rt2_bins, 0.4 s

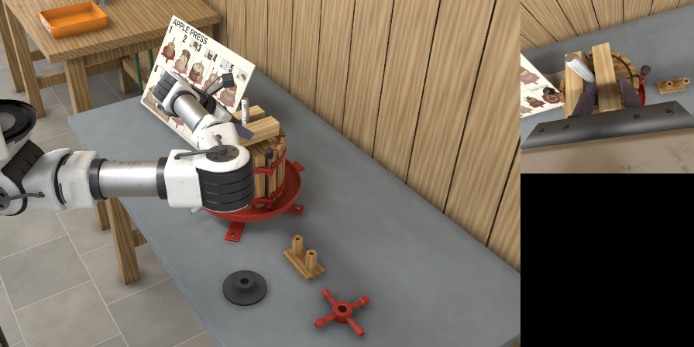R 761 130 259, 73 0 -68, 0 -100 -1, 44. Base. Camera 161 -899 1048, 42 67 -61, 85 -53 0

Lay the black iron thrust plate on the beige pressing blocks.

0 124 106 158 128 128 133 108 128 128 128
